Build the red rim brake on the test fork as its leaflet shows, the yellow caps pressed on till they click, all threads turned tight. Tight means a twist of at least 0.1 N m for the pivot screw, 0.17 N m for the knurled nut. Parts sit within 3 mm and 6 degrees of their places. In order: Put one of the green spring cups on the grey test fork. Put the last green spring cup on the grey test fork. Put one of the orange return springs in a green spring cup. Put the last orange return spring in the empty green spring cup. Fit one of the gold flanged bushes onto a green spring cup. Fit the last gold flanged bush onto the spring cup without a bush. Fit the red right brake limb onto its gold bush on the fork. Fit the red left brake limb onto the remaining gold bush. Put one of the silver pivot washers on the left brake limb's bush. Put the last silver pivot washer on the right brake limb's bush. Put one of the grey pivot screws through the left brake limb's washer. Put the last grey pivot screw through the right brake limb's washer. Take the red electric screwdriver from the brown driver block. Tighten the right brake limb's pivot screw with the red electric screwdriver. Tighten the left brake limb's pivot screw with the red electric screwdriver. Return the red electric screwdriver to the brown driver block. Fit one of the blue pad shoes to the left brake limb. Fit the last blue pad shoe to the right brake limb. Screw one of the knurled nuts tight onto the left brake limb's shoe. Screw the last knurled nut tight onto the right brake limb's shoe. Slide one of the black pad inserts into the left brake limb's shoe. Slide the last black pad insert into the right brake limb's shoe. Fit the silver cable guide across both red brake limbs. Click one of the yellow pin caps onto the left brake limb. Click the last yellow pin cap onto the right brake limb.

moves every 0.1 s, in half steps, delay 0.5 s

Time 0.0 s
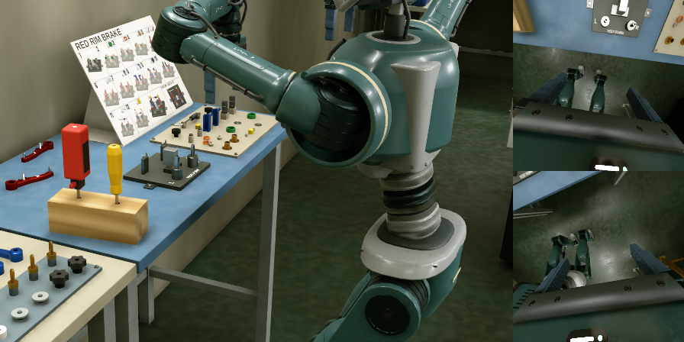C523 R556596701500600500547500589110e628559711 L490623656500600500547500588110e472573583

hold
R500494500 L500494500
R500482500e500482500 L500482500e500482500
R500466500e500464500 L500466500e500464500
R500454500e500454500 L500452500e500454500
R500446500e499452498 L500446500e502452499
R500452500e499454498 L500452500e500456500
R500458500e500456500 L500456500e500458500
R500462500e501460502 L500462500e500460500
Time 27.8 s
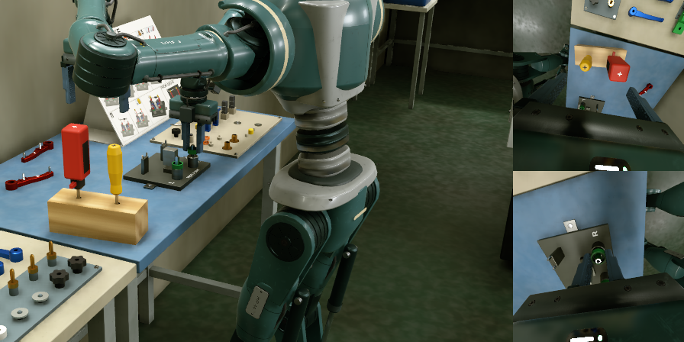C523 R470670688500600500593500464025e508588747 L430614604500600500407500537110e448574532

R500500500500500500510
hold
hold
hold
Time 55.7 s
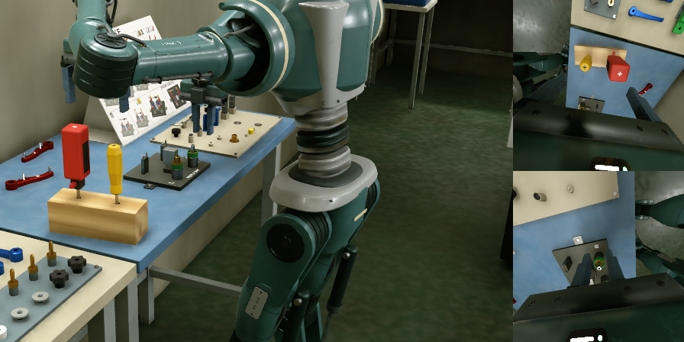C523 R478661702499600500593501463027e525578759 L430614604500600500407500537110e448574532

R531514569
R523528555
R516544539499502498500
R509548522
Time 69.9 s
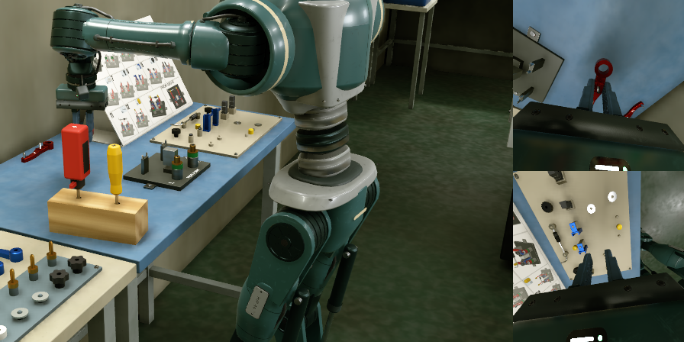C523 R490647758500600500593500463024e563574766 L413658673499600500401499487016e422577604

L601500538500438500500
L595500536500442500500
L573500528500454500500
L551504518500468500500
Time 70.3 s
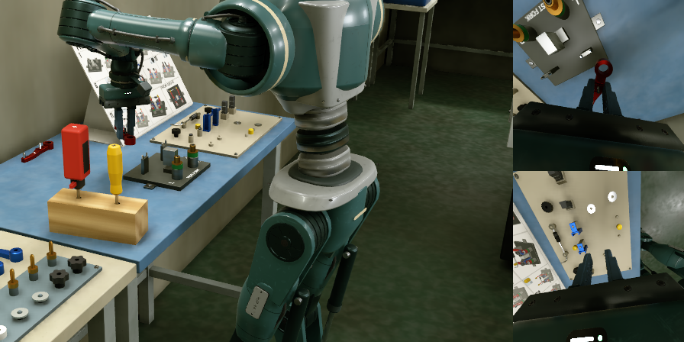C523 R490647758500600500593500463024e563574766 L433658681499600500415499447016e424575612

L528510510502480499500
L513514505
L503512501
L500508500500500500500
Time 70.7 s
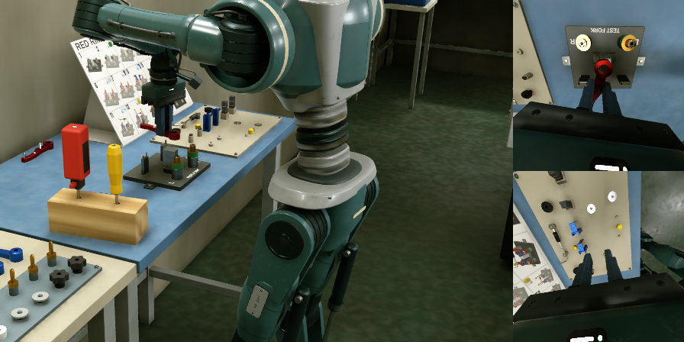C523 R490647758500600500593500463024e562573766 L457658689500600500451499413016e429574627

hold
hold
hold
hold
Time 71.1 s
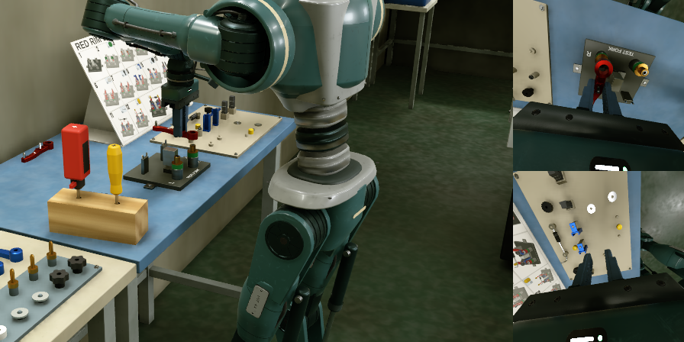C523 R490647758500600500593500463024e562573766 L463660691500600500462500407016e431576629

hold
L500502500
L500508500500498500500
L500512500
L500510500
L500510500
L500510500
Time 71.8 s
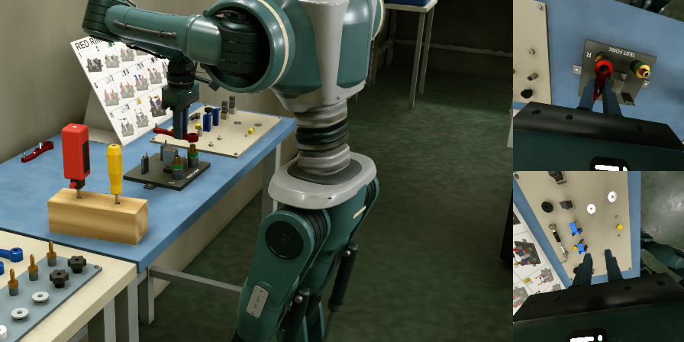C523 R490647758500600500593500463024e562573766 L463661691500600500462500407016e431576630

L500508500
L500508500
L500510500
L500510500
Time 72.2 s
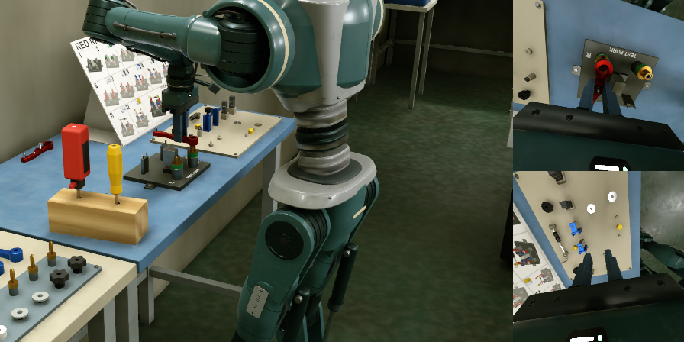C523 R490647758500600500593500463024e562573766 L463663691500600500463500407016e431578630

L500508500
L500508500
L500510500
L500508500
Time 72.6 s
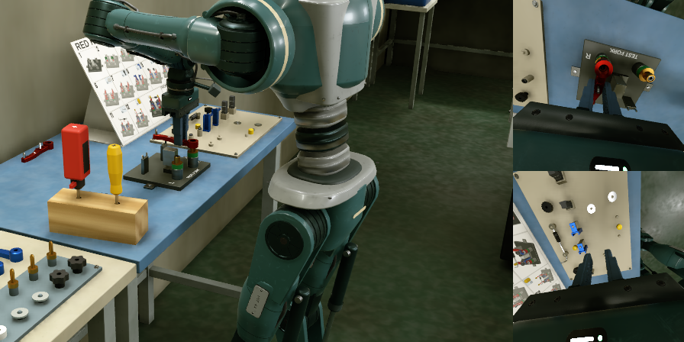C523 R490647758500600500593500463024e562573766 L463665691500600500463500407016e431579630

hold
hold
L500500500500500500510
L500500500500500500509
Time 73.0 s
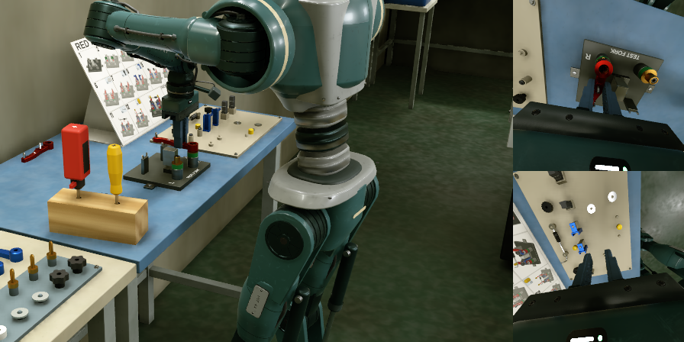C523 R490647758500600500593500463024e562573766 L463667691500600500463500407016e431580630

hold
hold
L500496500
L500480500
L500458500
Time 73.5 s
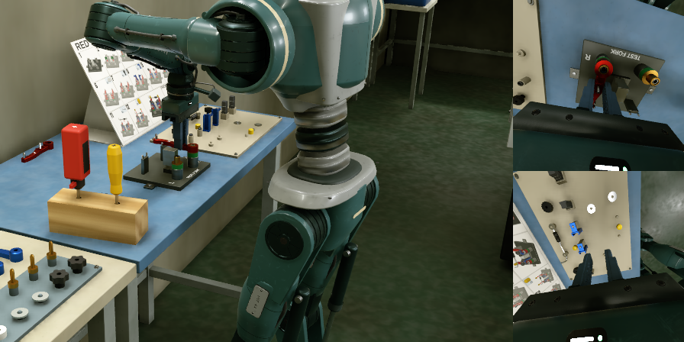C523 R490647758500600500593500463024e562573766 L463668691500600500463500407024e431581631

L500436500
L498422501
L500430500e501452493
L500446500e502464495
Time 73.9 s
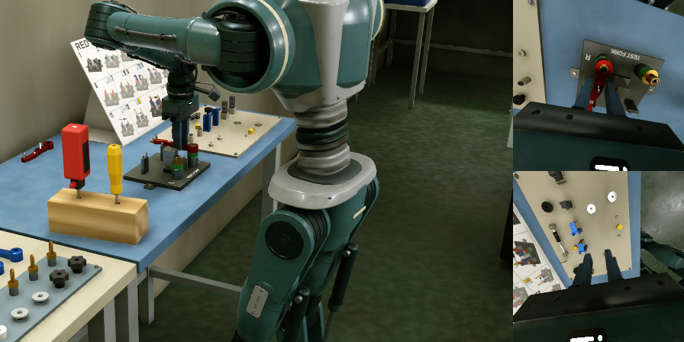C523 R490647758500600500593500463024e562573766 L463667691500600500463500407025e431581631

L503472501
L500490500
hold
hold
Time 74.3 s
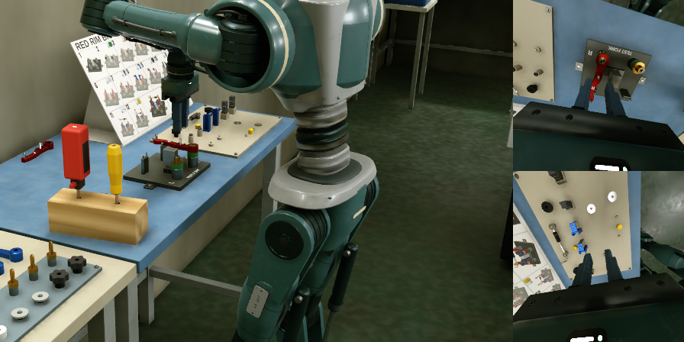C523 R490647758500600500593500463024e562573766 L463653691500600500463500407025e430573628

hold
B499499504
B498497512
B497495521
B496493529
B496491536
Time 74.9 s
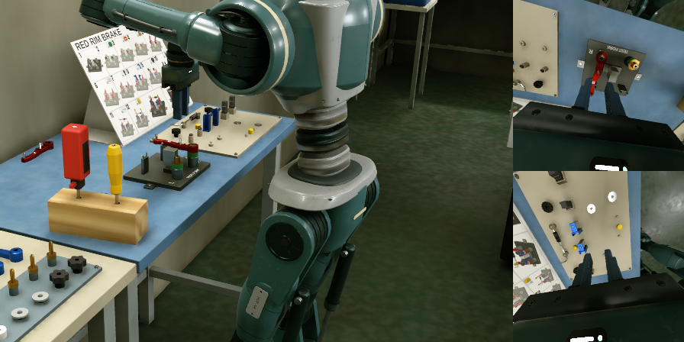C523 R490647758500600500593500463024e563574766 L463648691500600500463500407025e431569627

B495489544
B494488551
B493486558
L500500500 B492484563
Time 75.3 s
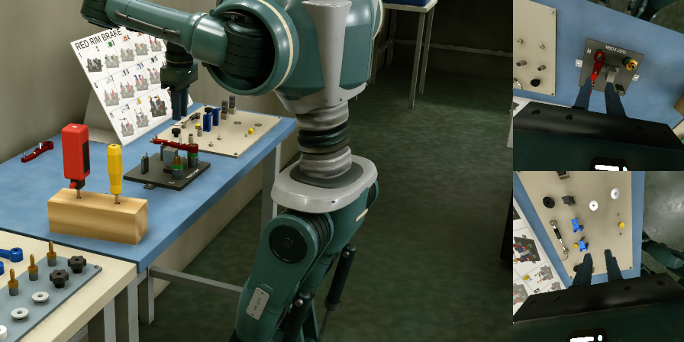C523 R486647756500600500594500467024e557574768 L462648689500600500467500406025e433569622

B492483568
B492482573
B491481577
B491480580
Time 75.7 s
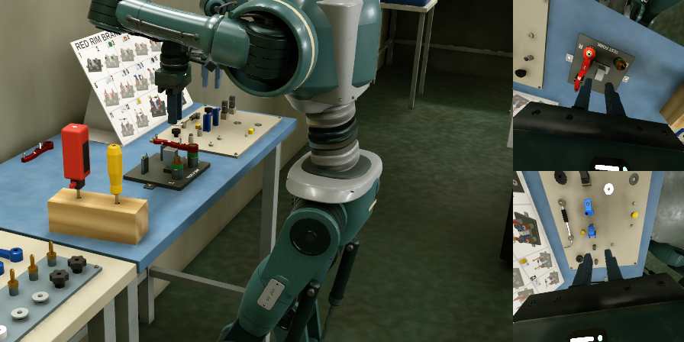C523 R476647752500600500598500479024e546574771 L460648682500600500478500402025e438569614

B491479582
B491479584
B490479583
B490479583
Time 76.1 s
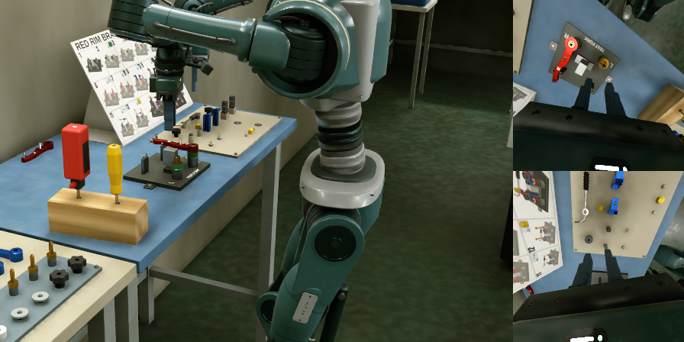C523 R460647741500600500600500499024e525574775 L458648669500600500499500400025e451569598

B491480581
B492480579
B492481575
B491482573
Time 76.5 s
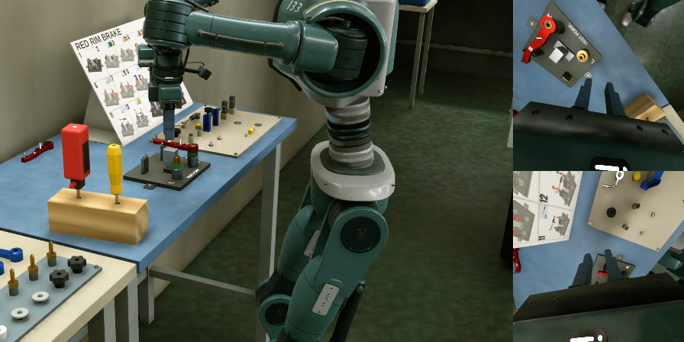C523 R444647725500600500597500523024e498574773 L459648654500600500523500403025e470569584

B492483568
B493485563
B494486555
B494488548
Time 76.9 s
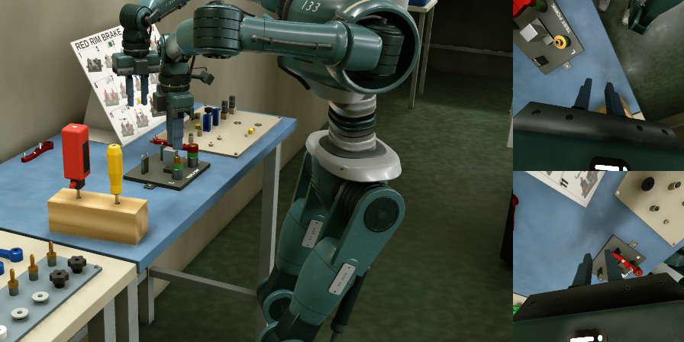C523 R432647704500600500589500546024e473574764 L464648640500600500546500411025e491569574

B494490542
B496492534
B497493527
B498496518
